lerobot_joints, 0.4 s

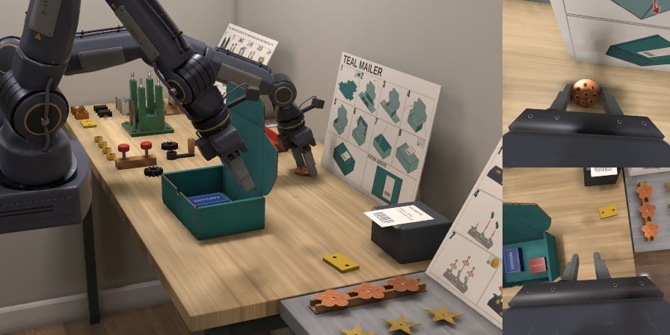R joints -13 16 -49 121 34 18 -66, 419 -380 162, 44 0 -90, 1 -100 0, 28. L joints -21 89 -35 32 11 48 18, 736 38 15, 34 3 -94, 6 -100 0, 56. Torso joints 569. Base. Camera -16 -1617 640, 32 89 -33, 94 -34 0
{"right_j1.pos": -13.3, "right_j2.pos": 16.0, "right_j3.pos": -48.8, "right_j4.pos": 121.3, "right_j5.pos": 34.1, "right_j6.pos": 17.8, "right_j7.pos": -65.8, "right_grip.pos": 25, "left_j1.pos": -21.5, "left_j2.pos": 89.3, "left_j3.pos": -35.3, "left_j4.pos": 31.8, "left_j5.pos": 11.0, "left_j6.pos": 48.2, "left_j7.pos": 18.0, "left_grip.pos": 50, "t1.pos": 568.9, "forward.pos": 0.0, "left.pos": 0.0, "turn_left.pos": 0.0}

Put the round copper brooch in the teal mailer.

{"right_j1.pos": -13.3, "right_j2.pos": 16.0, "right_j3.pos": -48.7, "right_j4.pos": 121.3, "right_j5.pos": 34.1, "right_j6.pos": 17.8, "right_j7.pos": -65.8, "right_grip.pos": 25, "left_j1.pos": -21.6, "left_j2.pos": 88.7, "left_j3.pos": -35.2, "left_j4.pos": 32.0, "left_j5.pos": 10.9, "left_j6.pos": 48.6, "left_j7.pos": 17.9, "left_grip.pos": 41, "t1.pos": 568.9, "forward.pos": 0.0, "left.pos": 0.0, "turn_left.pos": 0.0}
